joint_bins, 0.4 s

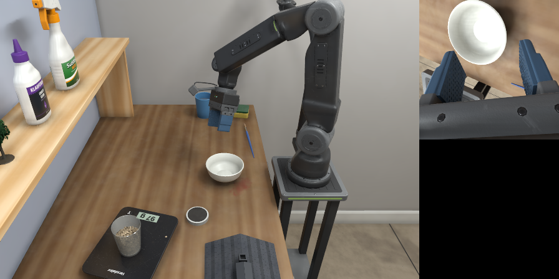R joints 29 1 126 30 59 -68, 268 -111 156, 18 38 -91, 40 -87 -29, 63. Camera 296 791 698, 0 -83 -55, -100 0 0

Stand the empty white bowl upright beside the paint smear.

128 127 127 127 130 129 255
